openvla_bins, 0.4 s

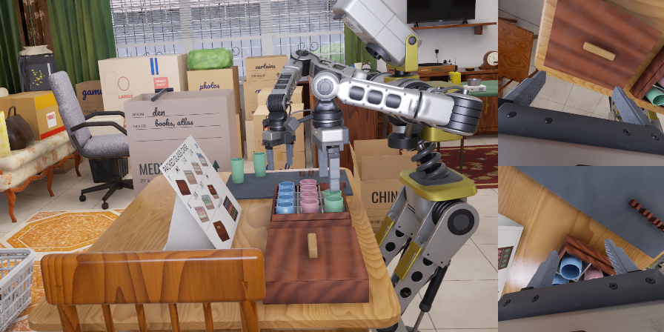R 107 -6 1867, 6 97 24, 76 -21 61, 76. L 179 27 1238, 6 97 24, -6 -24 97, 110. Base. Camera 1354, -6 -97 -25

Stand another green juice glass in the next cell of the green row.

87 115 194 128 128 127 175 128 128 128 128 128 128 255 128 128 128
